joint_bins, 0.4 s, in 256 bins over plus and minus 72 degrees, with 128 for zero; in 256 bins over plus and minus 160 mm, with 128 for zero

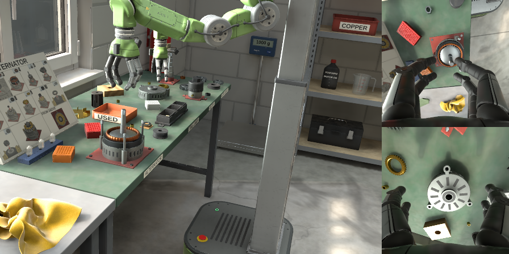R joints 7 0 46 48 141 116 12, 530 -250 101, -1 0 -100, -54 84 0, 126, tips 18 -83 141, 18 84 141, -18 84 141, -18 -84 141. L joints 36 -28 86 52 56 -142 10, 394 420 240, 0 0 -100, -99 16 0, 35, tips 19 26 146, 18 -26 147, -18 -26 146, -18 26 147. Torso joints 781. Base. Camera -200 1629 614, 26 -90 -36, -95 -31 8

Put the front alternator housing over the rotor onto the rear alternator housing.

123 138 118 122 134 118 134 255 128 128 128 128 128 128 128 128 128 128 128 128 128 128 128 128 128 128 128 72 128 128 128 128 128 128 128 128 128 128 128 128 128 128 128 128
